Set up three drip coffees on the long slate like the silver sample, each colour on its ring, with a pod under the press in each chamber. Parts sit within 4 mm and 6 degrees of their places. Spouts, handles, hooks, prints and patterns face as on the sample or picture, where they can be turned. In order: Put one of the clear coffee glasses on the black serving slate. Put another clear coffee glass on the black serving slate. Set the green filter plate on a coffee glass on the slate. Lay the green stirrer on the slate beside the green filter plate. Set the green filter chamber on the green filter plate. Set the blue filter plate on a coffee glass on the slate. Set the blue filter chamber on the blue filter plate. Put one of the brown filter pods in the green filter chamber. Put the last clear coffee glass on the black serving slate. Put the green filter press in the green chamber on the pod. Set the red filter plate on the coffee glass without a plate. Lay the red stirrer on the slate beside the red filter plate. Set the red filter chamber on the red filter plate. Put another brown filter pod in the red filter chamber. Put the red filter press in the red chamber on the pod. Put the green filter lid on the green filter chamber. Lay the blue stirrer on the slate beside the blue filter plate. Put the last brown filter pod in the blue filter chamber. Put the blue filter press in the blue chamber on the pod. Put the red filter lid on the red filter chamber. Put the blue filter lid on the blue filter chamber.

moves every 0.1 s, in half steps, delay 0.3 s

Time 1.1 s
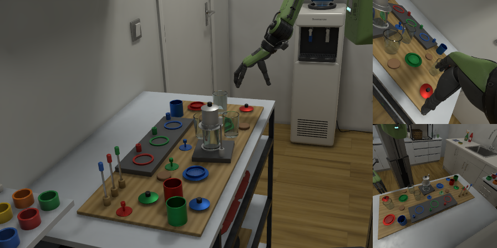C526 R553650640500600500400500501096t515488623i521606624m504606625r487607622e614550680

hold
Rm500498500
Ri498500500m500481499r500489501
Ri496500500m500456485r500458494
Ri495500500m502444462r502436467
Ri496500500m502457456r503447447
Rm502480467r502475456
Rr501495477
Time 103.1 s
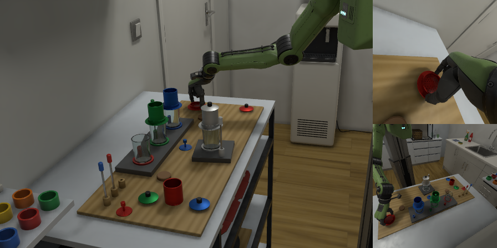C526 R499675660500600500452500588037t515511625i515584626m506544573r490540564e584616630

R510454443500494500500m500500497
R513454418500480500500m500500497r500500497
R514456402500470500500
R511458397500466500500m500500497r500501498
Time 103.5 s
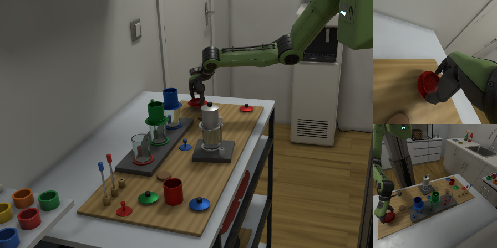C526 R500666652500600500452500588037t514511625i515584626m506544569r490540561e587617630

R504458398499464499500
R498460398499462499500
R494462402500460500500t501506499m500501498r500501499
R490462404500460500500
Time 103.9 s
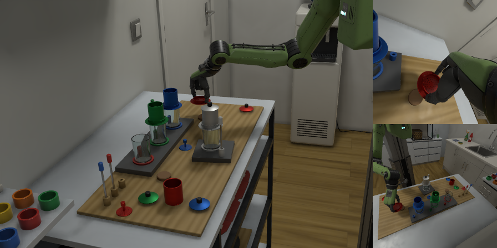C526 R502658635500600500435500576037t514511625i515584626m506544566r490541559e592621627

R487462404499462499500
R481460404499462499500
R476462404500460500500
R469460406500460500500
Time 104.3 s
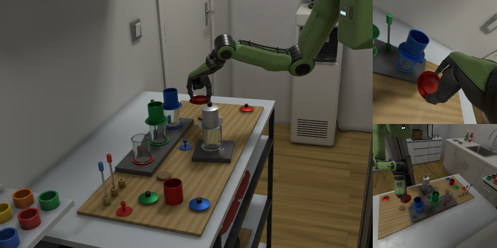C526 R501650615500600500416500555038t515511624i515584626m506545564r490542558e590625618

R466460406500462500500
R460458406500462500500
R453458405500462500500
R445462408499464499500
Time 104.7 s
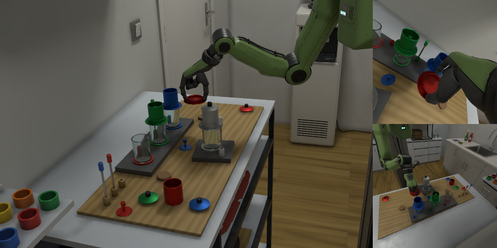C526 R494641594500600500404500526038t515511624i515584626m506545564r490542558e583627604

R438468409499466499500
R431480411499468501500
R426490412499470501500
R424502418499474501500
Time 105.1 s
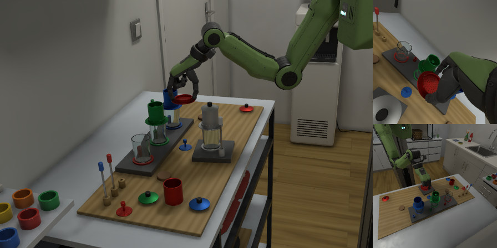C526 R484634578501600500400501504038t515511624i515584626m506545564r490542558e570623588

R421508423500478500500
R424520435500482500500
R428532445500486503500
R441550457500492503500
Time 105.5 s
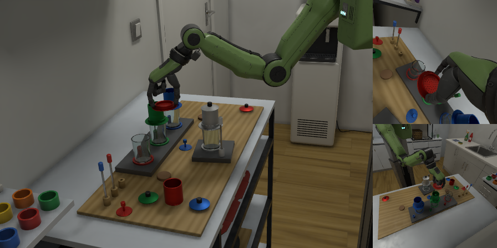C526 R469633561501600500401501484038t515511624i515584626m506545564r490542558e558614577

R453560468499496501500
R467554479499498501500
R477540486
R489522495
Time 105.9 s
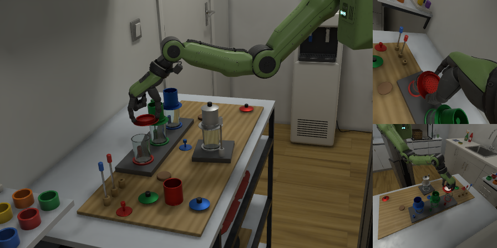C526 R456642551501600500403501477038t515511624i515584626m506545564r490542558e550606572

R497510500
hold
hold
R501504501501498501500
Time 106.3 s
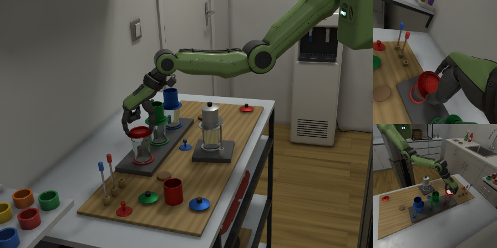C526 R453648549500600500403500476038t515511624i515584626m506545564r490542558e548603571

R500510503503496500500
R500512503
R499512501
R500510500
